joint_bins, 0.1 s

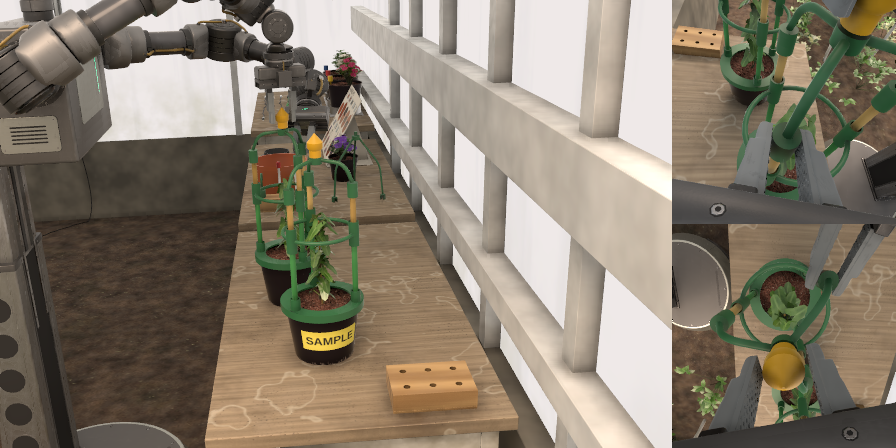R joints 123 -16 -128 70 -53 45 -104, 550 59 466, -1 1 -100, 97 25 0, 39. L joints 89 32 -105 74 -39 49 47, 595 119 377, -19 -80 -58, -97 23 0, 21. Torso joints 840. Base. Camera 525 -1654 805, 8 94 -34, 99 -10 -4

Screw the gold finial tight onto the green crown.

129 128 127 129 130 129 87 81 128 128 128 128 128 128 128 40 128 128 128 128
